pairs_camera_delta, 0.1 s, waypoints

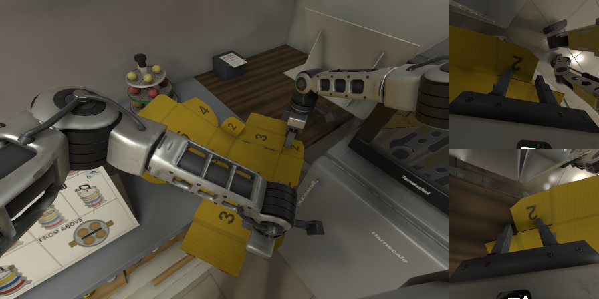R 222 -36 683, -3 69 72, -40 65 -65, 50. L 84 209 479, 3 59 81, -39 75 -53, 50. Base. Head -10 50. Camera 516, 0 -64 -77

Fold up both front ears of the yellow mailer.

R: position x=-2 y=+6 z=-2 rotation rx=+0.9 ry=-0.3 rz=-0.4 | L: position x=+3 y=-2 z=+5 rotation rx=-0.4 ry=+0.0 rz=+0.0 grip=+1 | base forward=+0 left=+0 turn_left=+0.0
